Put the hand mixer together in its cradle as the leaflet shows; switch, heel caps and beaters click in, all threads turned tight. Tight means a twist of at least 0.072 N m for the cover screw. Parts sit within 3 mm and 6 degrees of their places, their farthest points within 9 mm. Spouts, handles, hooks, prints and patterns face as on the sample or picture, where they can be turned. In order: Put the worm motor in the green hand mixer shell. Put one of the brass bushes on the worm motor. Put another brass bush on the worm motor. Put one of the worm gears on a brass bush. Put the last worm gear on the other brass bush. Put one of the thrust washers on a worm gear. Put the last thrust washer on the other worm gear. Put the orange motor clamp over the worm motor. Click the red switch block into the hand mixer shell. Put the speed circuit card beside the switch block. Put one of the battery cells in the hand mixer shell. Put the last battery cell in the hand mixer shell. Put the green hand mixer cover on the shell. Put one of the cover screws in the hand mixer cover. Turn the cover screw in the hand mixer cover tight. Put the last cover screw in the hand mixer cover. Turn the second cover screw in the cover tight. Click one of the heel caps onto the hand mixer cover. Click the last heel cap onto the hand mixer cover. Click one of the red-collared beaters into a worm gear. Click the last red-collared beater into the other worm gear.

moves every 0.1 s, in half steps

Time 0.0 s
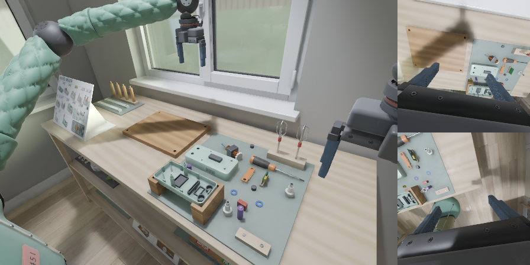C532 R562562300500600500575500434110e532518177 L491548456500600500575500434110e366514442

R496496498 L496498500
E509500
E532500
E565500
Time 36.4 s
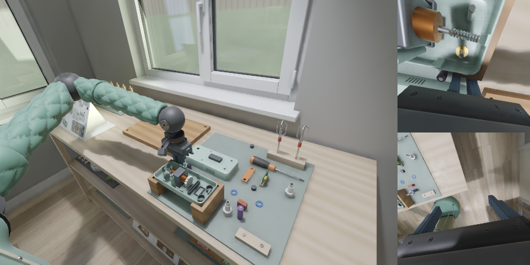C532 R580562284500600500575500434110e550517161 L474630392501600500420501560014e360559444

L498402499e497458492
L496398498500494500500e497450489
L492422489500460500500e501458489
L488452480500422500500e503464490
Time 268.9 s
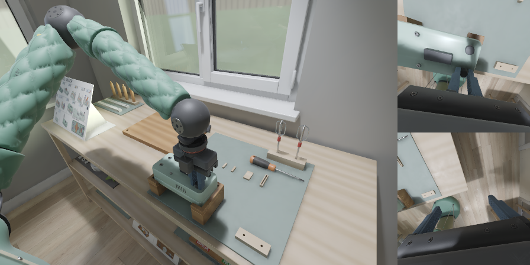C532 R580562284500600500575500434110e550517161 L494607347500600501580500440016e399505416

hold
L496498498500500500510
L496498498500500500508
hold
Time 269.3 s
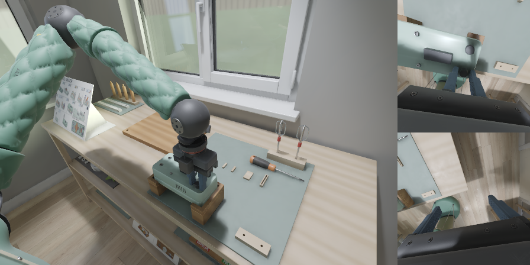C532 R580562284500600500575500434110e550517161 L494607346500600501580500440026e399505416

hold
hold
hold
hold
L497486501500500500523
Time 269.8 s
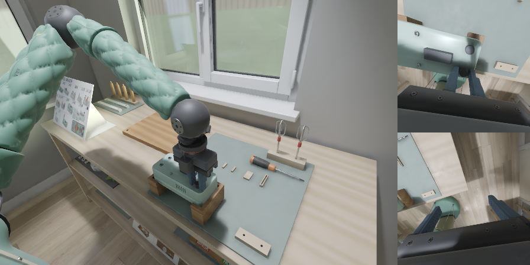C532 R580562284500600500575500434110e550517161 L494607346500600501580500440024e399505416

L501472503
L514456512
L531452527e507494495
L554458543
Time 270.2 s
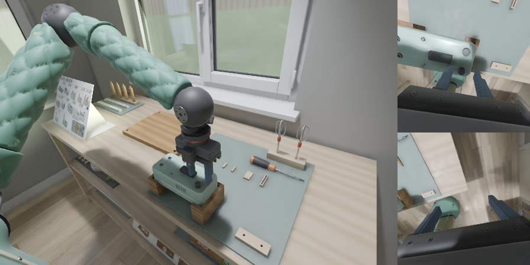C532 R580562284500600500575500434110e550517161 L497599349500600500580500440047e398504416

L573466555
L581476561
L580478563e547522497
L582478564e551518492
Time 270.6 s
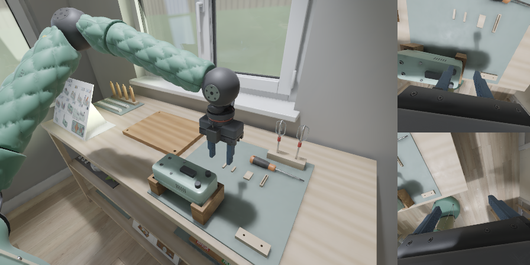C532 R580562284500600500575500434110e550517161 L512594360499600500580501440047e404507416

L583476562e554522491
L581478561e557526493
L582478564501498498500e561528491
L584476565e564528488
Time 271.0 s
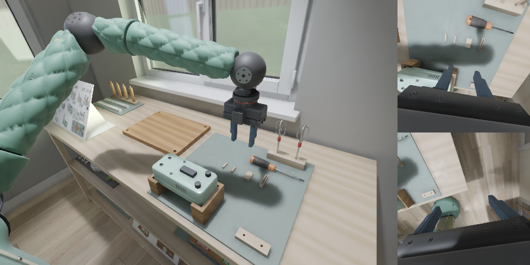C532 R580562284500600500575500434110e550517161 L532589375499600500580501440047e414510414

L582478564e565532486
L583478562e570532482
L581478561e573534479
L581478561e578536475
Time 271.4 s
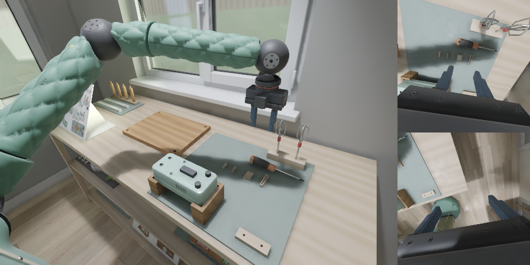C532 R580562284500600500575500434110e550517161 L550585388499600500581500441047e425516411

L581476561e581538469
L579480560e583542466
L572484557e581544465
L558498545e574544470
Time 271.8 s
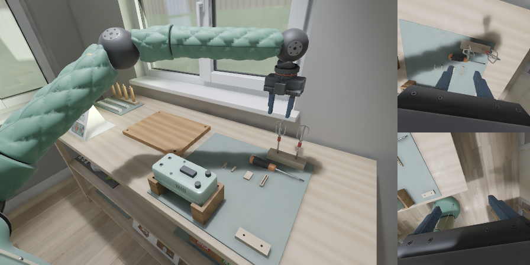C532 R580562284500600500575500434110e550517161 L565582399500600500580500441047e439522405

L540510532e558542478
L520518517e541534485
L505516507
L498508499
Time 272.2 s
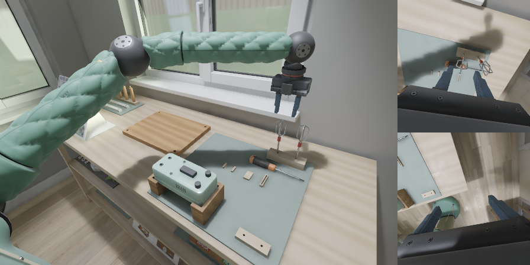C532 R580562284500600500575500434110e550517161 L573585405500600500581500441047e445526403

L496502498
hold
hold
L492504498
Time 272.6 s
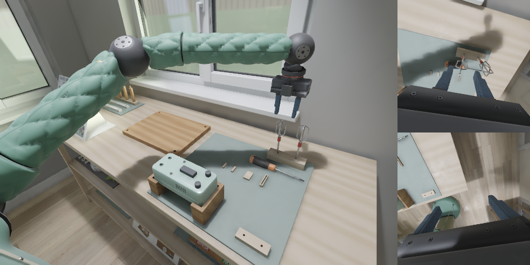C532 R580562284500600500575500434110e550517161 L573586405500600501580500441047e445526403

L487512498
L486528497
L487542498
L494558499500500496500e510532512
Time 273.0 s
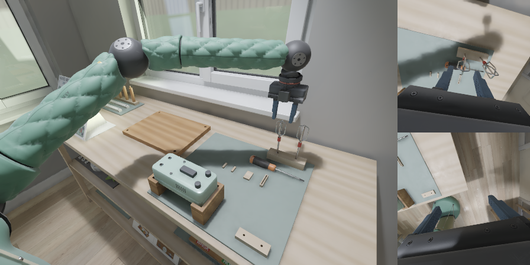C532 R580562284500600500575500434110e550517161 L571592405500600501580500441047e443528406

L502566501500498491500e510534512
L502564501
L500556500500500496500
L498544499
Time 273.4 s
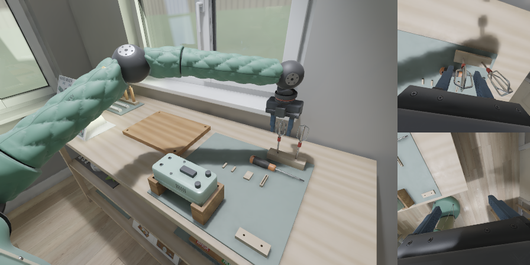C532 R580562284500600500575500434110e550517161 L571606405504600501581497441047e443534409

L497534501
L498522499
L498514499
Le521512490
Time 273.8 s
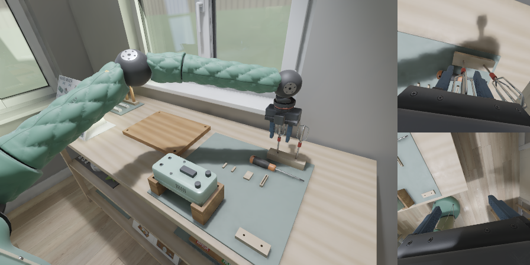C532 R580562284500600500575500434110e550517161 L572612405505600501581497441047e443537411

hold
hold
L497498501500500500460
L497498501500500500460
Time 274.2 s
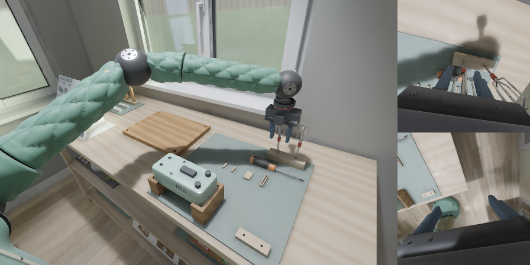C532 R580562284500600500575500434110e550517161 L572612405505600501581497441047e443536410

L496498498500500500460
L496498498500500500464
hold
hold
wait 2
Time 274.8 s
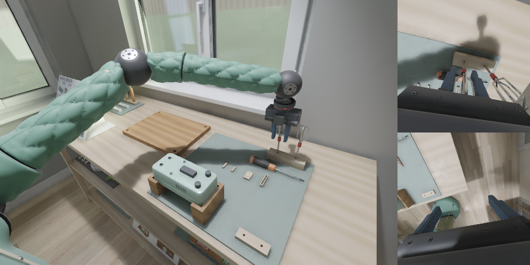C532 R580562284500600500575500434110e550517161 L572612405504600501581497441034e443536410

L497484501
L497468501
L496440498
L493420496e506478483
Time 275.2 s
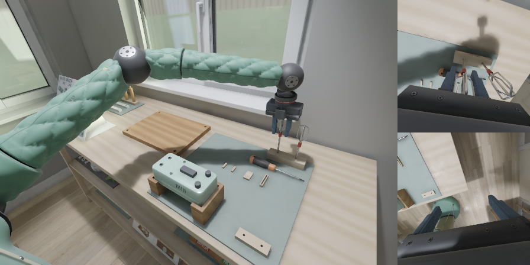C532 R580562284500600500575500434110e550517161 L572604405504600501581497441034e443534409

L479410494e493466487
L459414488e476462499
L427436481e452462516
L405460472e433464526
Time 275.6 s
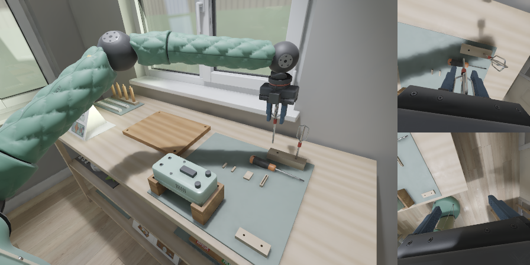C532 R580562284500600500575500434110e550517161 L564590402505600501581497441034e434523410

L392474470499500502500e426470530
L393478468e428474526
L392480465e426476525
L392480465499500502500e426478523
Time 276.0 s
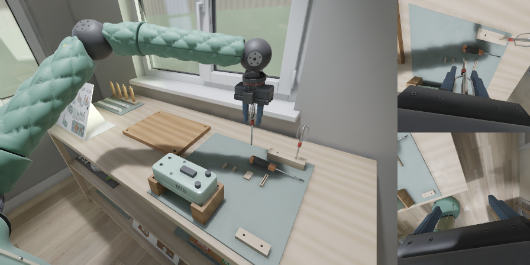C532 R580562284500600500575500434110e550517161 L539585395504600501581497441034e415515417

L394478466498500504500e430480518
L391480467e427482516
L393480468e427484515
L393480468e427486512
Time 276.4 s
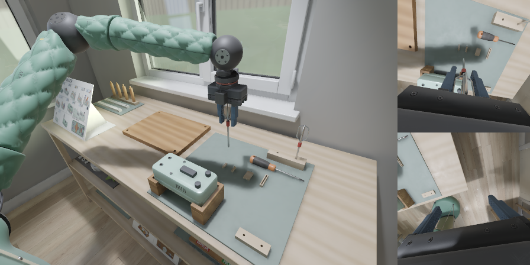C532 R580562284500600500575500434110e550517161 L517581388503600501581498441034e396509420

L391480467498500504500e425488511
L391480467e428490508
L391478467e425492507
L394480466499502502500e426494505
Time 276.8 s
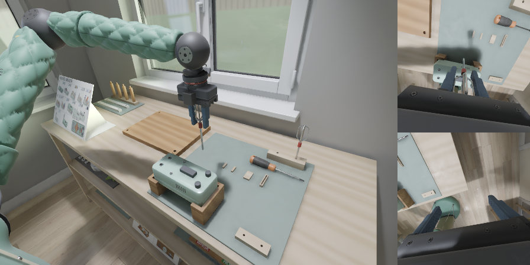C532 R580562284500600500575500434110e550517161 L498578382502600501581499441034e377506422

L394480466e424496504
L394480466e422498503
L395480469499500502500e423502501
L403486471e432508501
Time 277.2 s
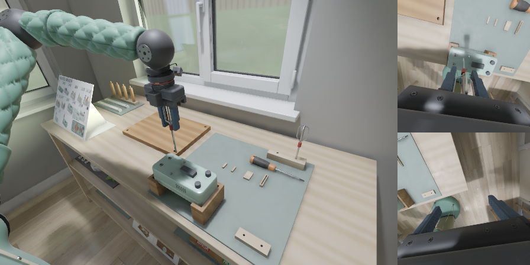C532 R580562284500600500575500434110e550517161 L474574374502600500580499440034e358504422

L421498475498500504500e447510502
L439510483
L467518490
L488518496
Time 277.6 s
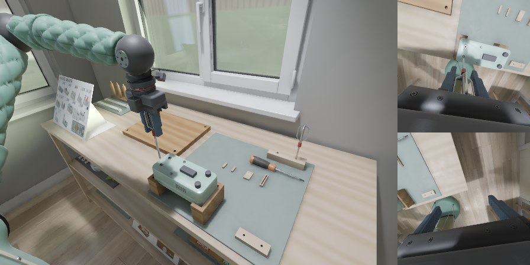C532 R580562284500600500575500434110e550517161 L463576371500600500580500441034e349506422

L496512500
L497504501
L496500500
hold
